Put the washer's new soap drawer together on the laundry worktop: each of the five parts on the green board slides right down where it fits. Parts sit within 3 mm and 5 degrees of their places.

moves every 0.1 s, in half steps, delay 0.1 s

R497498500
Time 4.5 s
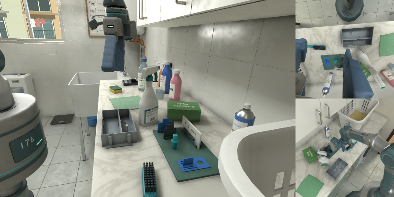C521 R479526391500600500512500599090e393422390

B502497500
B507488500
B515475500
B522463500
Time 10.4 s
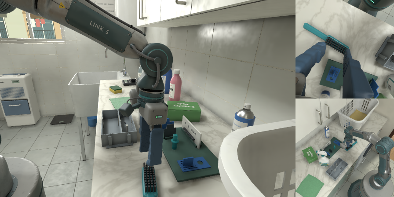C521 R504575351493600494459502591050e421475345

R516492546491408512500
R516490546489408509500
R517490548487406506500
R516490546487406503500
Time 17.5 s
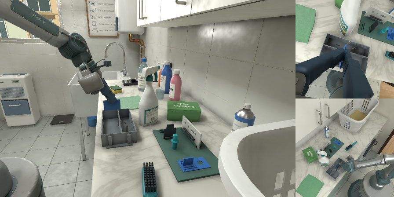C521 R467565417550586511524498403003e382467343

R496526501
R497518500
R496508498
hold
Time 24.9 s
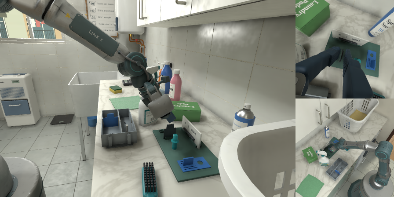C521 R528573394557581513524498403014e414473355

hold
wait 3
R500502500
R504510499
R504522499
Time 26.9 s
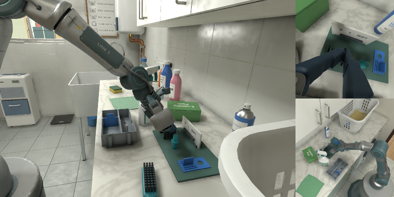C521 R529584395557581513525498403003e421476357

R496496498
hold
hold
hold
R499488498
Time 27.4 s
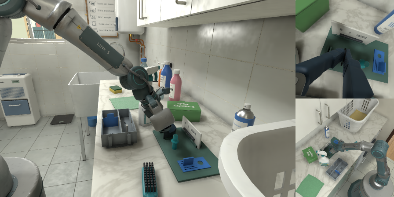C521 R529584395557581513525498403003e420476357

R499476498
R497456500
R496438498
R493418498
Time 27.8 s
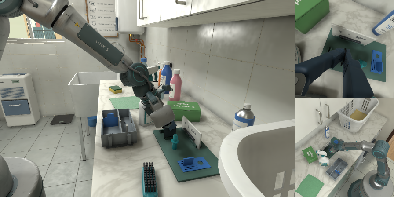C521 R529580395557581513525498403003e418475356

R486410498
R456424499
R424448504
R399476511
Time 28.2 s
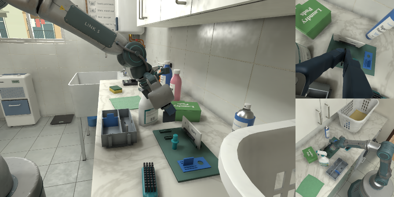C521 R527565395557581513525498403003e409471353

R390494518500502500500
R390504531
R394504543
R401506555
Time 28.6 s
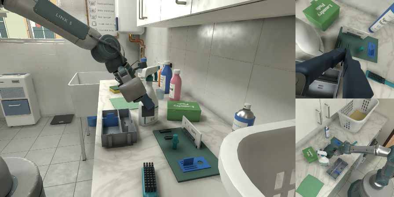C521 R504561399558580513524498403003e393467348

R410508561
R431518554
R451530541
R473536524
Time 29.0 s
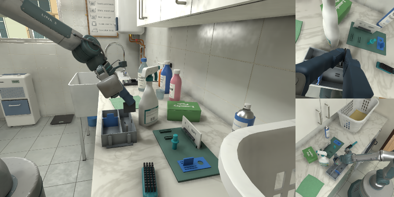C521 R487563410558581512524498403003e386467346

R487532510
R494526502
R497518500
R496510498
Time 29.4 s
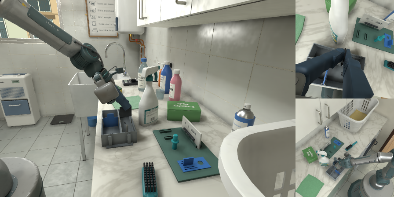C521 R483570413557581512524498403003e389467349

hold
hold
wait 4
R499498498
R500500497
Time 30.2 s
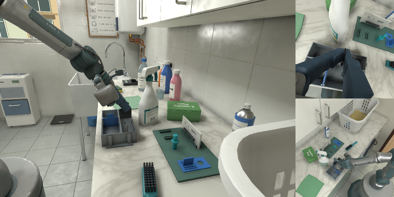C521 R483572413557581513524498403003e389467349

R502502499500502500500
R499506498
R497508500
R496508498
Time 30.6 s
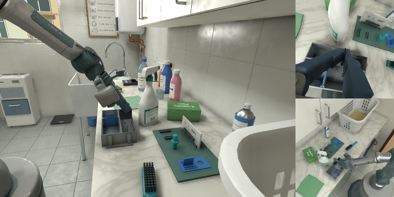C521 R484573413557581512523498403003e390467350

R499508498
R499510498
R499510498
R498508497
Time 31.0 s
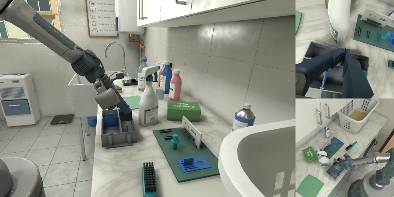C521 R484576413557581512523498403003e391468351

R496508498
R498510497
R499510498
R499508498
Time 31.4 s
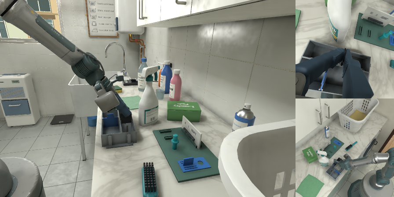C521 R484578413557581512523498403003e392468352

R497508500
R496508498
R498510497
R498510497
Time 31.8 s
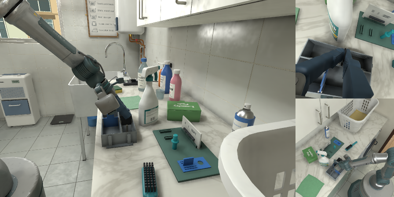C521 R483580413557581512523498403003e393468354

R499510498
R497508500
R497508500
R497508500
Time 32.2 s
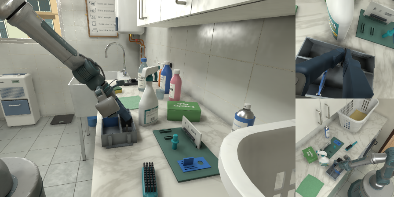C521 R483583413557581512523498403003e395468355

R499508498
R499510498
R498508497
hold
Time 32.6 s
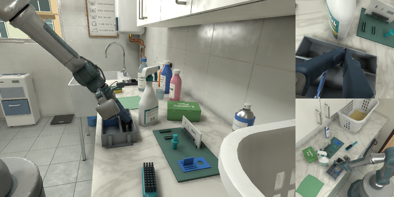C521 R484585413557581512523498403003e396469356

hold
R498498497500500500510
R498498497500500500509
hold
R498496497
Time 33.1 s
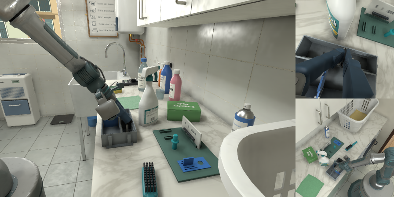C521 R483585413557581512523498403006e396469356

hold
R499496498
hold
hold
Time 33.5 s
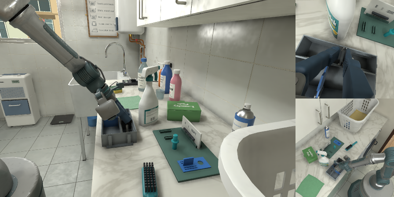C521 R484585413557581512523498403015e396469356

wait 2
R498488497
R498476494
R498454494
R499434496
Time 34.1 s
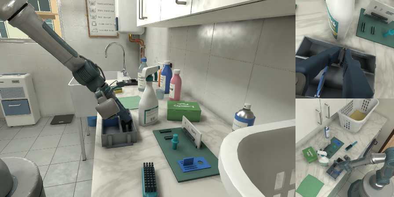C521 R484583413557581512523498403015e395468355

R501416494501504502500
R507412489504512505500
R521438475508534514500
R536474459514558524500
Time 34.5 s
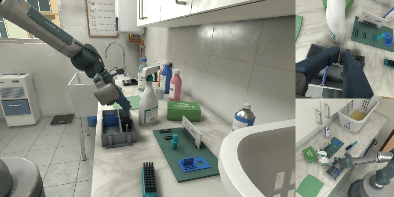C521 R484568411556582511520500402015e388467348

R549500446519578531500
R550506440522588534500
R547508440523592535500
R547506443523594535500
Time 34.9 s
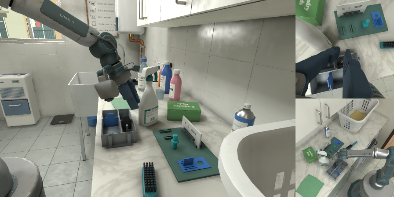C521 R493566402540591498469511405015e397468353

R549506443523592535500
R549506443522592534500
R554508442527592527500
R559506443531592516500
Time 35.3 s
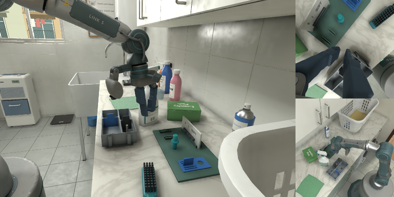C521 R504568391512599496415508447015e414473356

R564506442536592500500
R564504445536592487500
R560504447537592479500
R563502448537592476500
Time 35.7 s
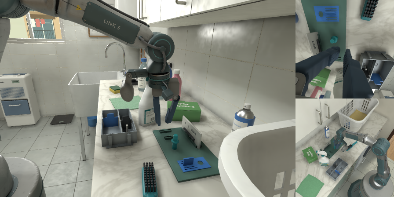C521 R517569380510599514401508513015e422476351

R563500448536590474500
R563500448534588476500
R557500450533582477500
R553502454530574479500
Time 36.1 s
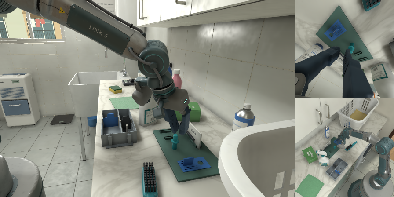C521 R531570369537590523431510572015e419474345

R542512462522560483500
R531524471514544486500
R518536484508524491500
R505540493
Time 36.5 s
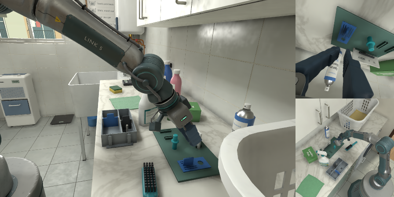C521 R540573361556581517470501595015e421475344

R499534498
R496524501499500498500
R496512501
hold
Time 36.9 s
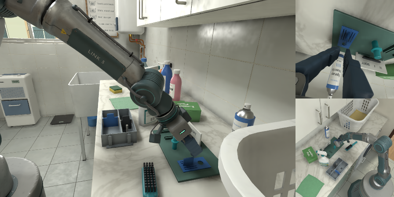C521 R541581360558580516474500597015e424476344

hold
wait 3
R498498501
hold
hold
